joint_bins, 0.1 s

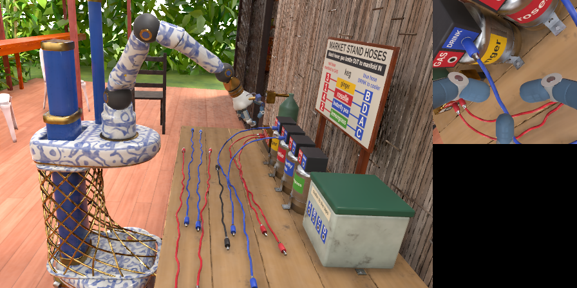R joints 53 31 58 108 141 -20 10, 632 -23 216, 60 15 -79, -76 -20 -62, 32, tips 0 -24 133, 21 12 133, -20 12 133. Torso joints 499. Base. Camera 383 -1339 606, 7 93 -36, 100 -4 7

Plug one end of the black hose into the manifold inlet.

150 149 147 132 126 118 96 41 128 130 127 125 126 126 131 126 126 128 128 128 128
